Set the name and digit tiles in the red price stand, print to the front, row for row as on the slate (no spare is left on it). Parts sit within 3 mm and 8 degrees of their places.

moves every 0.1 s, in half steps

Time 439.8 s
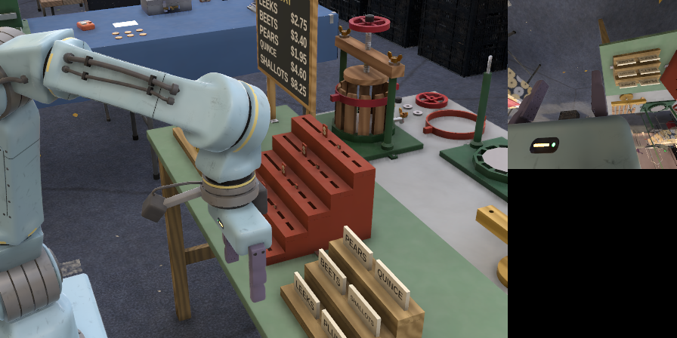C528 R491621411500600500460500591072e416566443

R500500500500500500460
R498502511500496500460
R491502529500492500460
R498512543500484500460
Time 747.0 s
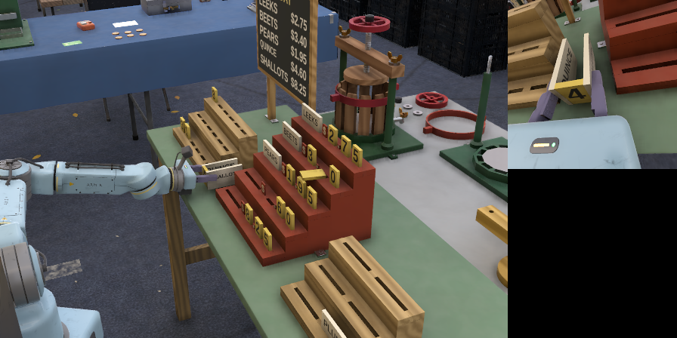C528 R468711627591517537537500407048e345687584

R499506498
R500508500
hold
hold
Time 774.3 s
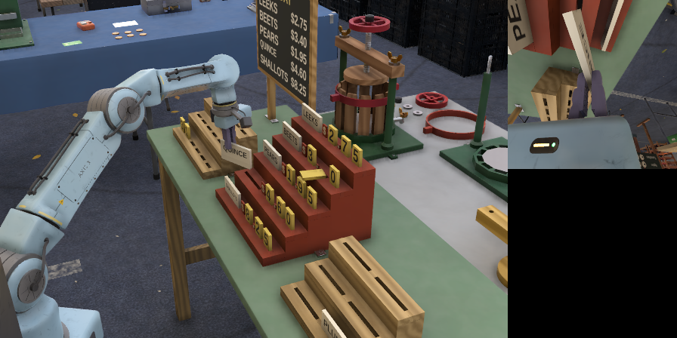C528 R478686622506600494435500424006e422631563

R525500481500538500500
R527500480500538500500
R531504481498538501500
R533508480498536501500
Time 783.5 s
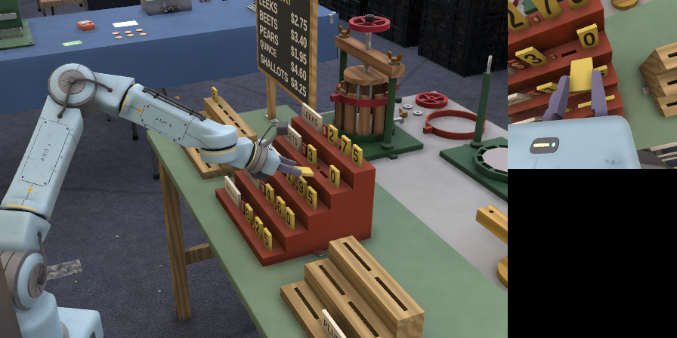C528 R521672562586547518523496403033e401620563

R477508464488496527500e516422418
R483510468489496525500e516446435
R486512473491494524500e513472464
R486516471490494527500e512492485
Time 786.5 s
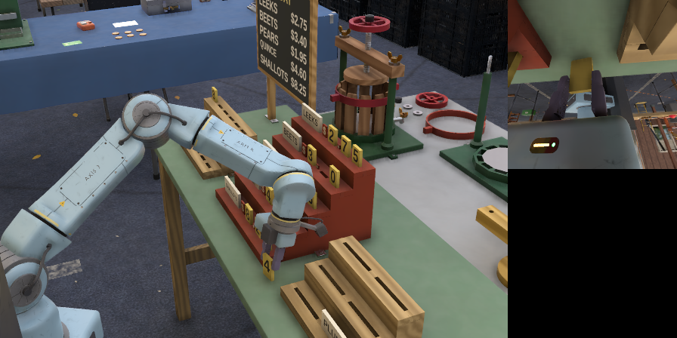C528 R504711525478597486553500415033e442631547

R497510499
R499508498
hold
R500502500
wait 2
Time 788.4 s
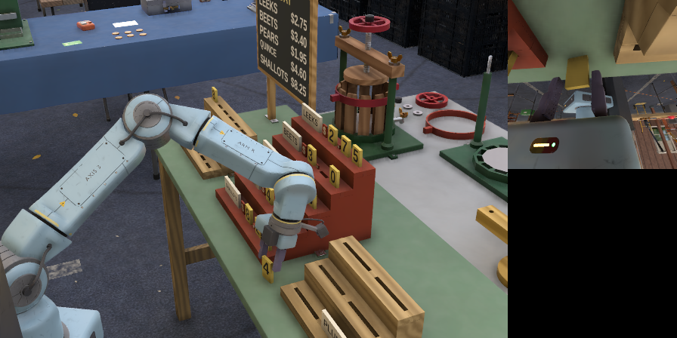C528 R505709523478597487553501415046e442631546

R500444500501500497500
R501454502504500492500
R500472500511500483500
R500488500517500475500
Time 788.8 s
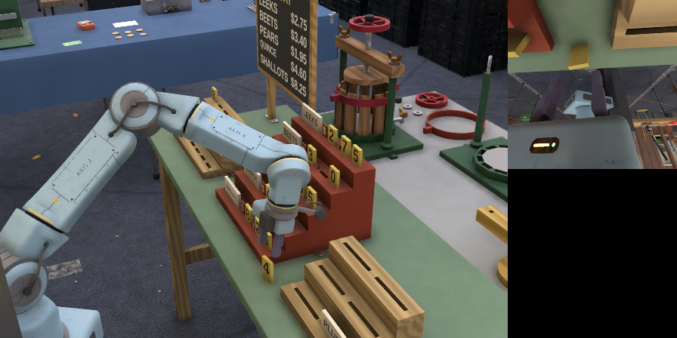C528 R505701523484598491553501415046e438624544

R501498502519500470500
R501498502519500468500
R502498499519500468500
R502498499519500468500
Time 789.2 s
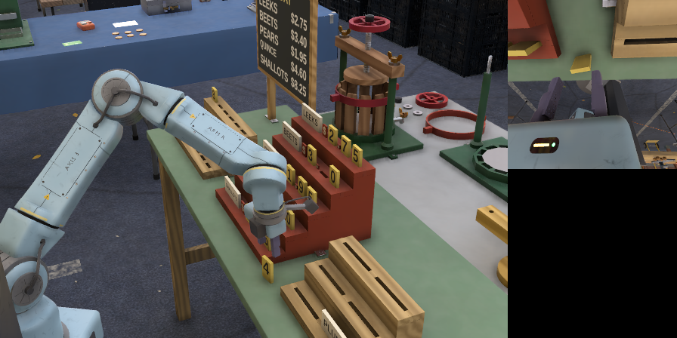C528 R505701523508600506553501415046e431616542

R501498502517500471500
R501498502517500471500e476470481
R500498500519500470500
R500498500519500468500
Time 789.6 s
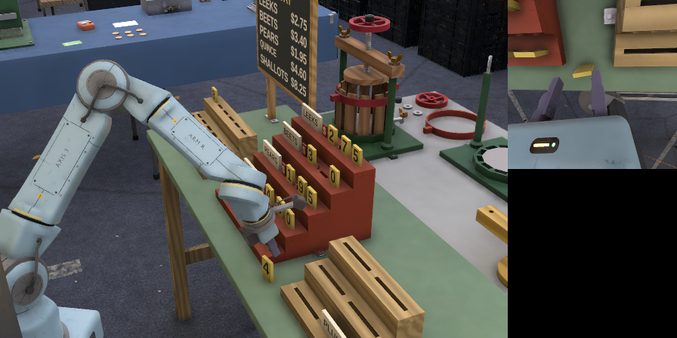C528 R506700524532592521553501415046e425609537

R500498500519500468500
R501498502519500470500
R501498502519500470500
R501498502517500471500
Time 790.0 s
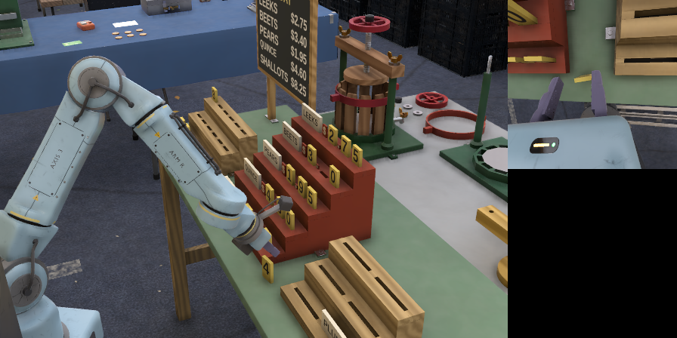C528 R506700524552579533553501415046e424603529

R501498502517500471500
R503500501519500468500
R503502501519498468500
R504502499519500468500
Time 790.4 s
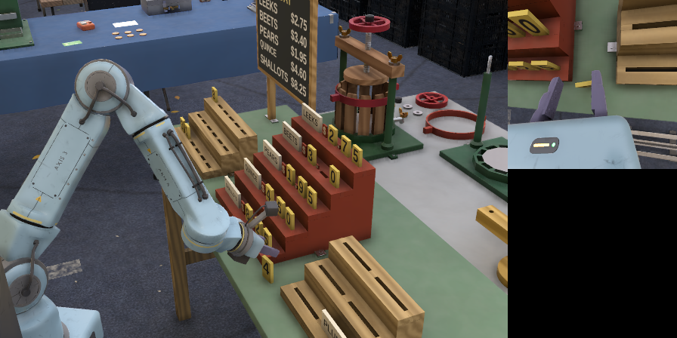C528 R506700524566562542553501415046e427605528

R504506499516500473500
R504512499512500479500
R503514501
R501512502
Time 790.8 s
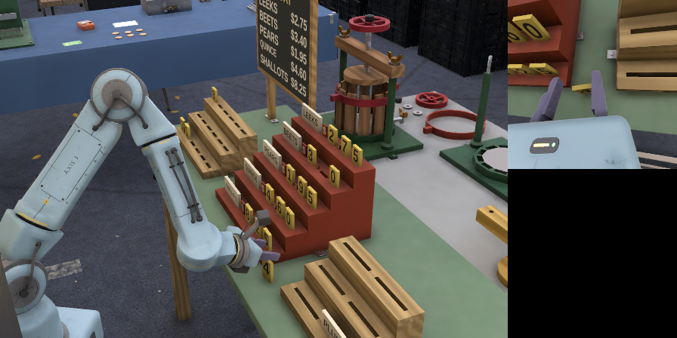C528 R506702524574548547553500415046e433609529

hold
hold
hold
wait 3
R501512502499500498500
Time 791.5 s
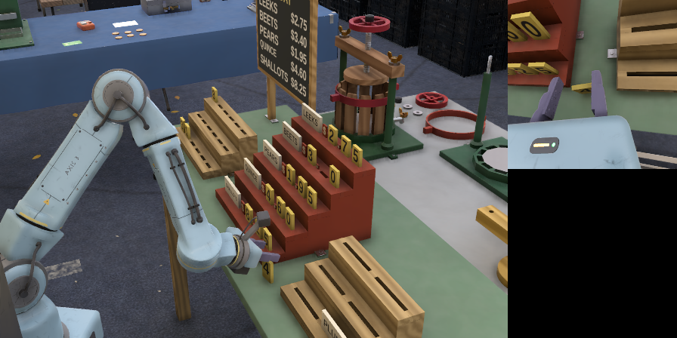C528 R506703524574548547553500415046e434610529

R501524504
R501532504499502498500
R499532503
R498528505
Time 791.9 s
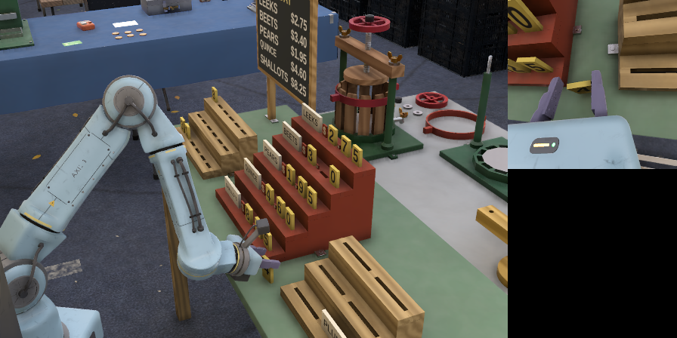C528 R506709525575547546552499415046e438615532

R498522505
hold
hold
R500500500
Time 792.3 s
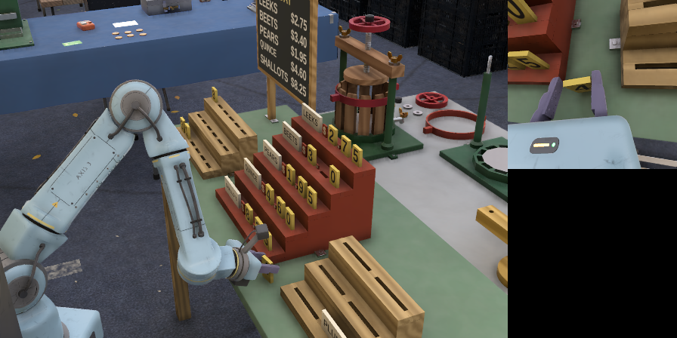C528 R506712526575547546552499415046e440617533

R500500500500498500460
R500500500500498500460
R500500500500500500460
R500500500500500500461
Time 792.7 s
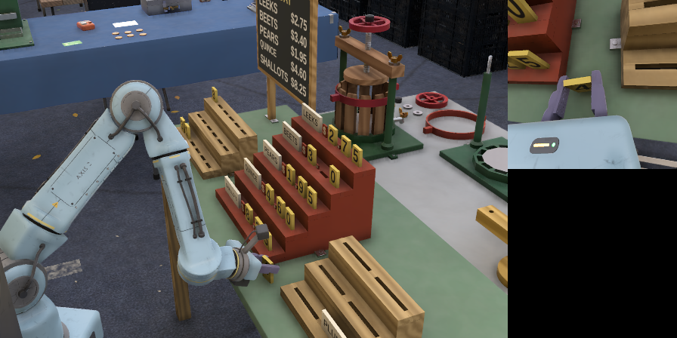C528 R506712526575547546553499415034e440617533

hold
hold
hold
hold
R500482500
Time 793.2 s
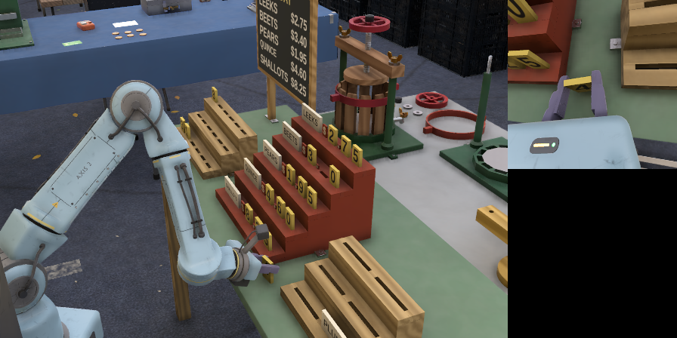C528 R506711526575547546553499415033e440617533

R499462503
R496446508500502500500
R497436516
R504432537500504500500
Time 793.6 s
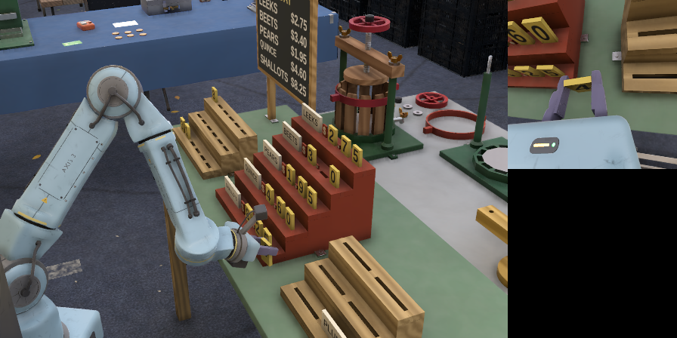C528 R506699528576547545552499415033e431609531

R518432557500506500500
R533434565500508500500
R545436563500508500500
R551436561501508502500
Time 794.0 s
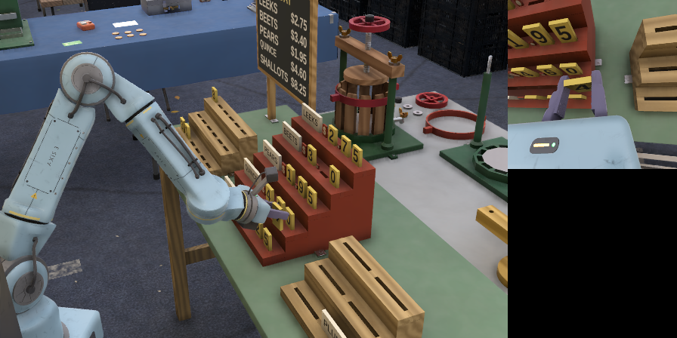C528 R514685542578547541547499412033e419602533

R551436563501508502500
R552438565500508500500
R552444567500508500500
R555454568500506500500
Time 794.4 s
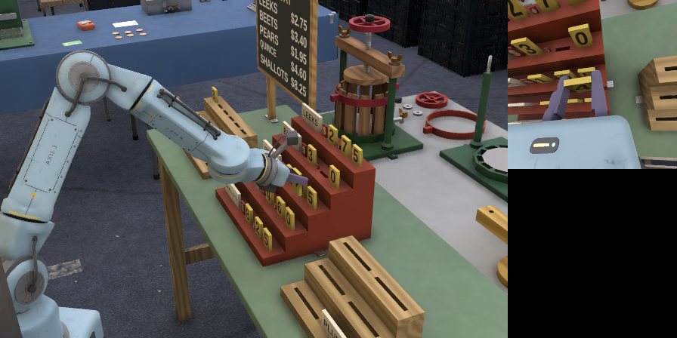C528 R524673555579548537543499409033e416602534

R558460571502506499500
R561474574502506499500
R561490574500506500500
R550510559500504500500
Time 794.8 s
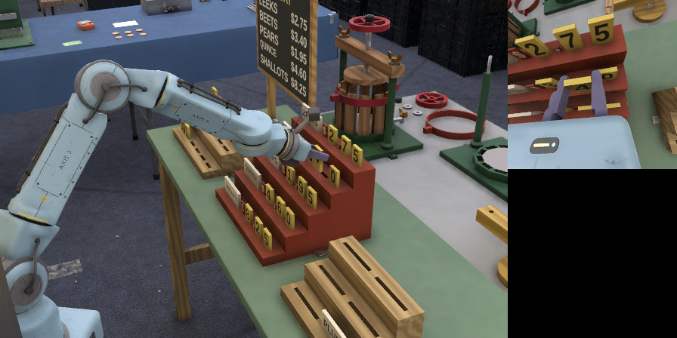C528 R538668573581548533538500407033e424607536

R532526538500502500500
R515526520
R504516507
R498506501
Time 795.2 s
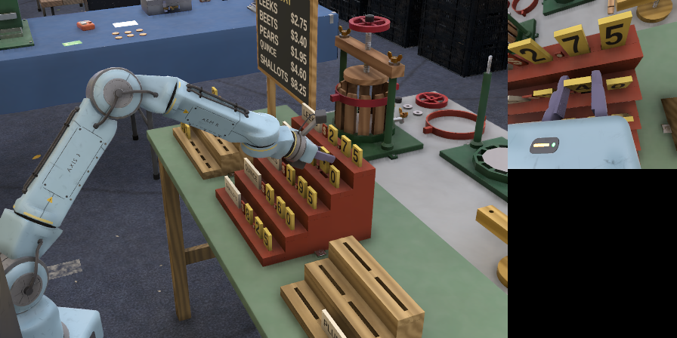C528 R541672576582548533537500407033e428612540

R499504498
hold
hold
R500502500
R500506500499500498500
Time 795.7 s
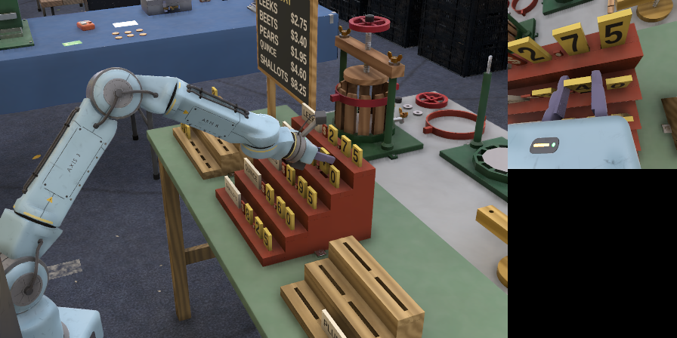C528 R541672576581548533537500407033e428613540

R500510500
R499512503
R500512500500498500500
R500512500
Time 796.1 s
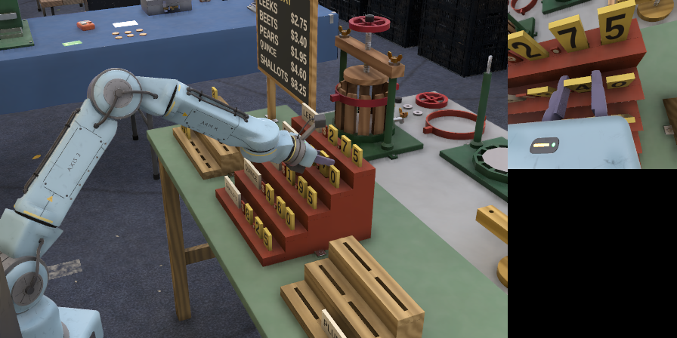C528 R541674576582547533538499407033e427614543

R500512500
R498512501
R500512500
R500510500
